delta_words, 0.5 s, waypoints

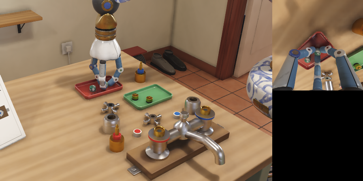R -71 538 975, -1 100 -1, 80 0 -60, 15, tips 0 -15 146, 14 7 145, -14 8 146. Camera 556, 2 50 87, 100 -4 0

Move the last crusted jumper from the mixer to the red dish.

R right 10 up 30 near 5 tipaway 0 open 5t500496500i503502500m497502500
